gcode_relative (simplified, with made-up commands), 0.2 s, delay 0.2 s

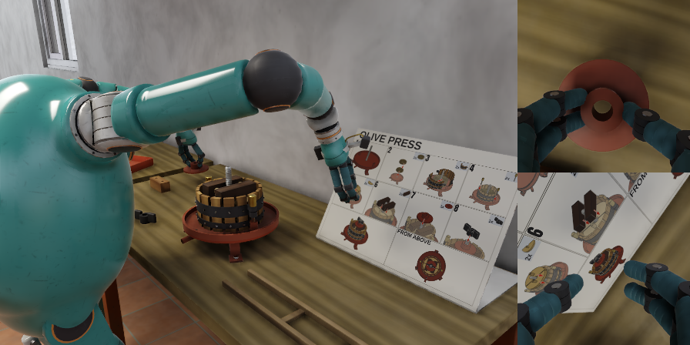R 460 -504 975, 35 -20 -91, -89 -37 -26, 37, tips 0 -28 145, 12 26 147, -12 27 147. L 649 239 882, 32 0 -95, -3 -100 -1, 29, tips 0 23 144, 12 -23 146, -12 -22 146. Base. Camera -457 -962 1338, 74 60 -30, 62 -78 -3

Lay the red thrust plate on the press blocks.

T1 G91 G1 X0.0 Y0.0 Z0.0 A0.0 B0.0 C0.0 S37.1
T2 G91 G1 X-21.2 Y-34.1 Z26.8 A-0.1 B0.3 C-1.3 S13.8
